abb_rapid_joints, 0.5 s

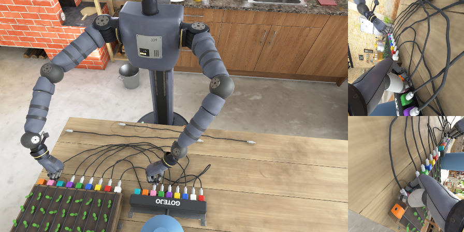R joints 72 38 -97 42 123 -44 -123, 700 -370 44, 55 -25 -80, -7 94 -34, 0, tips 25 39 125, 21 60 128, 6 45 63, -10 43 56, -22 42 51. L joints 89 23 -137 73 32 8 23, 651 106 45, 53 2 -85, -5 100 0, 0, tips 16 -35 125, 18 -51 125, 6 -45 63, -10 -43 56, -22 -42 51. Torso joints 751. Base. Camera 971 240 990, -61 -8 -79, -14 99 1
T_ROB_R: MoveAbsJ [71.6,38.3,-97.4,42.0,123.4,-43.9,-123.2], vmax, fine, tool0;
T_ROB_R: g_MoveTo 0.0;
T_ROB_R: Set_thumb [25.0,38.7,124.9];
T_ROB_R: Set_index [21.0,59.5,127.8];
T_ROB_R: Set_middle [6.2,45.4,62.5];
T_ROB_R: Set_ring [-10.0,43.4,55.8];
T_ROB_R: Set_little [-21.8,41.9,50.8];
T_ROB_L: MoveAbsJ [89.2,23.4,-137.1,72.6,31.8,7.6,22.6], vmax, fine, tool0;
T_ROB_L: g_MoveTo 0.0;
T_ROB_L: Set_thumb [15.8,-35.4,125.3];
T_ROB_L: Set_index [18.1,-50.5,125.5];
T_ROB_L: Set_middle [6.2,-44.7,63.1];
T_ROB_L: Set_ring [-9.8,-43.2,56.1];
T_ROB_L: Set_little [-22.0,-42.1,51.1];
Set_torso [751.4];
Set_base [0.0,0.0,0.0];

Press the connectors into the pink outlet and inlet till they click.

T_ROB_R: MoveAbsJ [72.5,45.6,-99.8,55.9,118.9,-38.9,-116.0], vmax, fine, tool0;
T_ROB_R: g_MoveTo 13.5;
T_ROB_R: Set_thumb [16.3,28.3,124.3];
T_ROB_R: Set_index [15.4,67.0,124.9];
T_ROB_R: Set_middle [6.2,44.4,68.5];
T_ROB_R: Set_ring [-9.9,41.1,60.2];
T_ROB_R: Set_little [-21.9,40.7,55.0];
T_ROB_L: MoveAbsJ [89.2,23.2,-137.2,72.3,31.8,7.9,22.6], vmax, fine, tool0;
T_ROB_L: Set_thumb [16.9,-53.2,119.4];
T_ROB_L: Set_index [19.5,-35.5,119.6];
T_ROB_L: Set_middle [6.2,-44.7,63.0];
T_ROB_L: Set_ring [-9.8,-43.3,55.8];
T_ROB_L: Set_little [-21.4,-41.9,51.7];
Set_base [-0.1,0.0,-0.1];
